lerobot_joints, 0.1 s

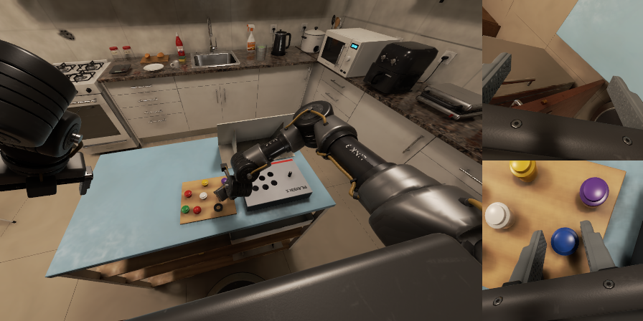R joints 83 10 -120 105 -42 -45 -35, 513 -18 51, 49 26 -83, 48 -88 1, 40. L joints 147 15 -138 139 -75 24 -153, 382 354 381, 5 62 -78, 41 -73 -55, 110. Torso joints 850. Base. Camera 127 -16 683, 64 -14 -75, -22 -98 0
{"right_j1.pos": 82.8, "right_j2.pos": 9.7, "right_j3.pos": -120.5, "right_j4.pos": 105.3, "right_j5.pos": -42.2, "right_j6.pos": -44.6, "right_j7.pos": -34.5, "right_grip.pos": 36, "left_j1.pos": 146.5, "left_j2.pos": 14.9, "left_j3.pos": -138.0, "left_j4.pos": 139.2, "left_j5.pos": -75.0, "left_j6.pos": 24.2, "left_j7.pos": -152.6, "left_grip.pos": 100, "t1.pos": 849.7, "forward.pos": 0.0, "left.pos": 0.0, "turn_left.pos": 0.0}

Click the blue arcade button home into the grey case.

{"right_j1.pos": 82.7, "right_j2.pos": 9.8, "right_j3.pos": -120.5, "right_j4.pos": 105.2, "right_j5.pos": -41.9, "right_j6.pos": -44.8, "right_j7.pos": -34.8, "right_grip.pos": 36, "left_j1.pos": 146.6, "left_j2.pos": 14.9, "left_j3.pos": -138.0, "left_j4.pos": 139.3, "left_j5.pos": -75.0, "left_j6.pos": 24.2, "left_j7.pos": -152.6, "left_grip.pos": 100, "t1.pos": 849.8, "forward.pos": -0.1, "left.pos": 0.0, "turn_left.pos": 0.0}
